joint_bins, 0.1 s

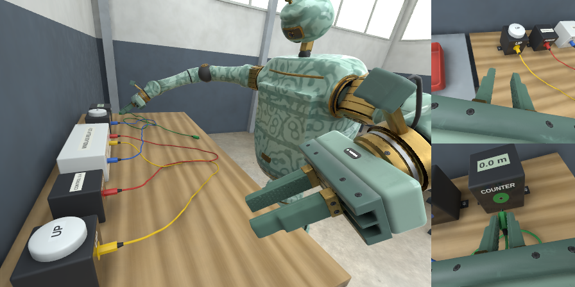R joints 98 64 -113 60 -62 19 -28, 676 -564 61, 80 1 -59, 2 -100 0, 14. L joints 120 93 -102 111 -94 50 -22, 529 425 216, 75 -33 -58, -40 -91 0, 26. Torso joints 281. Base. Camera 656 555 369, -40 -82 -40, -91 39 10

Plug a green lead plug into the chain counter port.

126 125 130 123 129 131 126 0 128 128 128 128 128 128 128 61 128 128 128 128
